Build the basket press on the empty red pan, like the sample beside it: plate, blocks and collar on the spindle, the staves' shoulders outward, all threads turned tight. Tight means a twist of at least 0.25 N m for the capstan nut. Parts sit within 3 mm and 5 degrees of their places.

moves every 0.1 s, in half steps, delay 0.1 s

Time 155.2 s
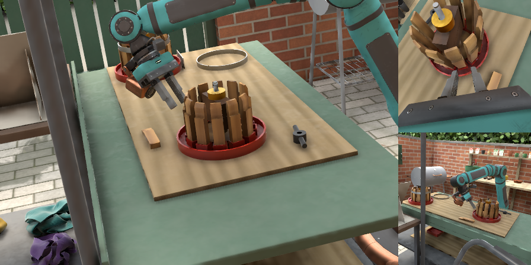C526 R472659626544582462434501425031

R412550502512574511500
R420548501510568510500
R433538500507556507500
R450528501504544505500
R470516500501528503500
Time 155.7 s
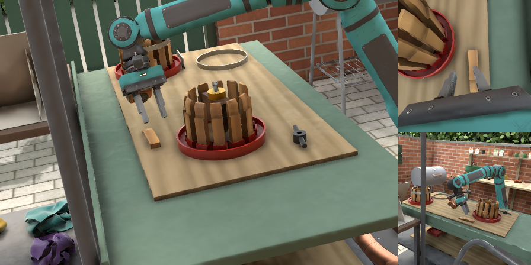C526 R455668626520587455408501461040

R485508501
hold
hold
hold
hold
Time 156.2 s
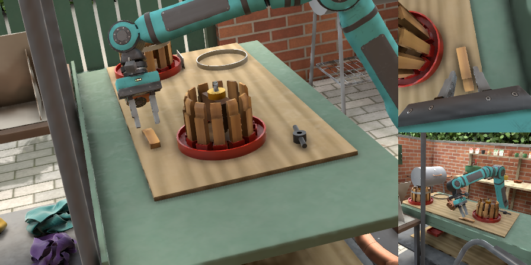C526 R451671626513587453404500473040

R502508501
R502518499
R502528499
R502532499
R502528501
R500522500
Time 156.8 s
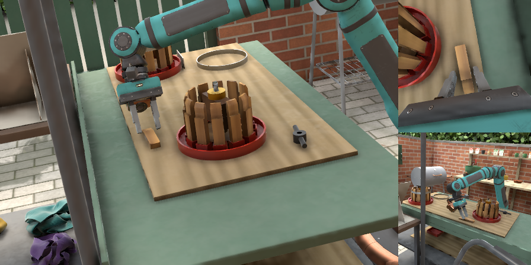C526 R451675626513587453404500472040

hold
hold
R502500501
R502498501502500501460
hold
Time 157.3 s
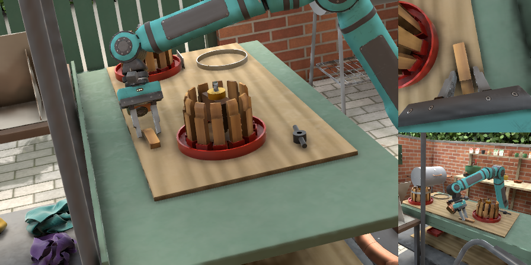C526 R451677626513587453404500473040

R502498501
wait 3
R502482501
R502462501501500502500
R509428498504500507500
R520398497511498513500
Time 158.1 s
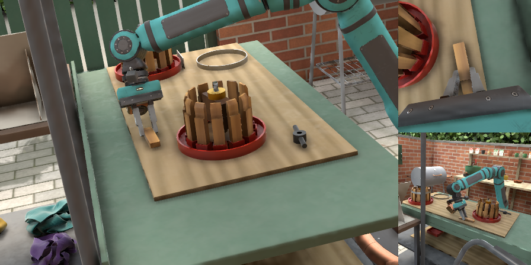C526 R451676626513588454404500473025

R535368495518496524500
R545350494525494534500
R559342492533494543500
R569342492540492548500
R583348489546490553500
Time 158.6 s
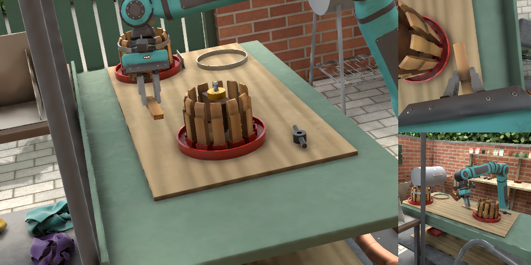C526 R457653625500594465406488469025

R596360487552486556500
R611380484557480558500
R621404482562476559500
R627428482562470559500
R630448478563464559500
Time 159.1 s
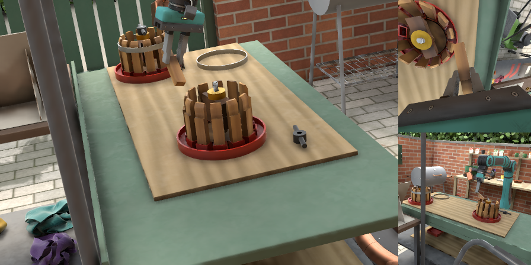C526 R475628622467594496418469453025

R629464477563458557500
R631478473561454555500
R631502470559450551500
R631528468556446547500
R628564468554442538500
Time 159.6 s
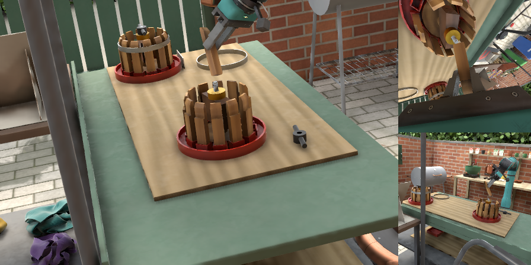C526 R499621618432571518447469421025

R619594468551442532500
R601624471546446522500
R578640474540452515500
R532630480528466508500
R492606489517480503500
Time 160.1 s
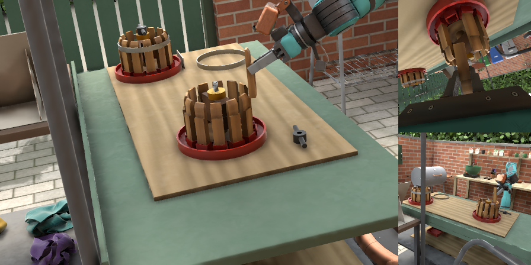C526 R521638612414550510484493402025

R467572495
R466546501504496500500
R478524502
hold
R498502500500500500500
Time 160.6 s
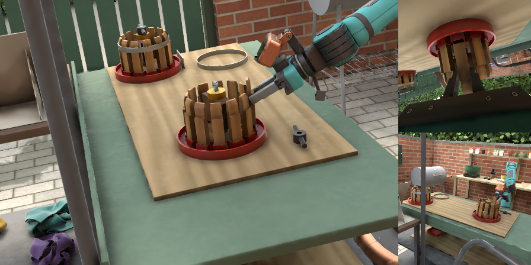C526 R517654611412548506494500400025

hold
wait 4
R502500500
R502504500
R502508500
R502512500
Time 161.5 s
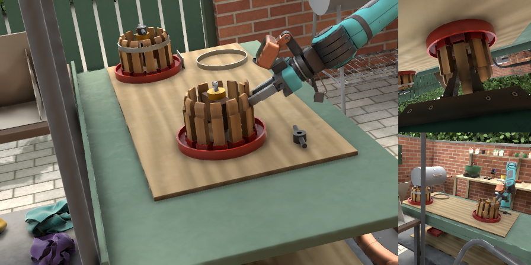C526 R517655611412548506494500400025

R502512500
R502512500
R500514500
R502514500
R502514500
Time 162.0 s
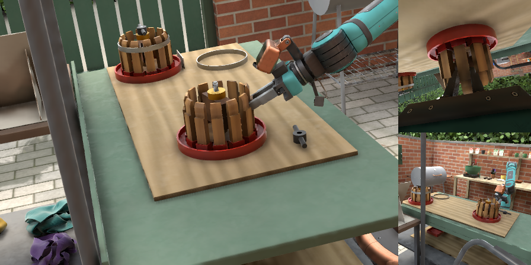C526 R517657611413548506494500400025

R502512500
R502508500
hold
hold
hold
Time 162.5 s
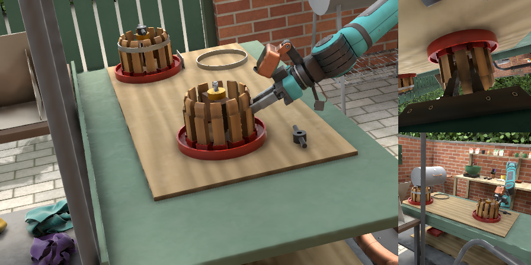C526 R517660610412548506494500400025

hold
R502498500500500500510
R502498500500500500506
hold
R512492499
R526484500
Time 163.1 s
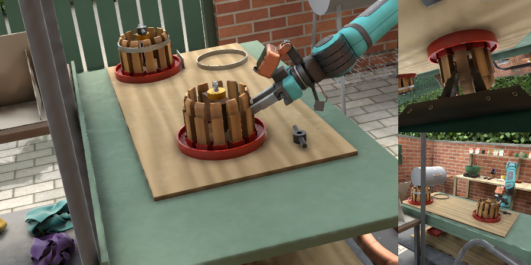C526 R517660610412548506494500400031

R543474515504502500500
R559466540508506498491
R562466586517512491500
R559470630525520484500
R550478664532524475500
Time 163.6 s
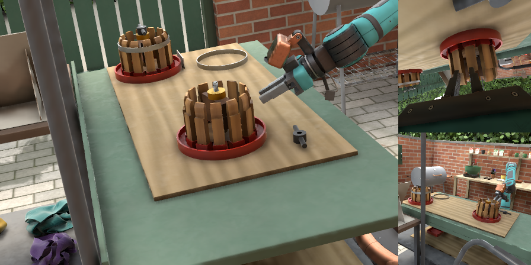C526 R525655618414549511490505401022

R544488680533528468500
R537496689533528459500
R533502691528530453500
R525508687524528446500
R516510679516526445500
